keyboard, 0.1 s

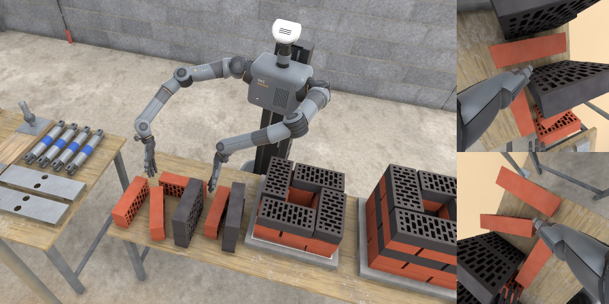R -282 1225 1069, 78 35 -51, -45 89 -8, 28, tips 58 103 74, 33 143 96, 6 153 101, -22 144 97. L -86 1225 998, -92 28 -27, -32 -94 12, 28, tips 58 -103 74, 33 -142 96, 6 -153 102, -22 -144 97. Base. Camera 1455, 3 72 69, 100 -5 0

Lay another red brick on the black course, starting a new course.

R> d1 f4 w2 L> d1 f4 w2 x1
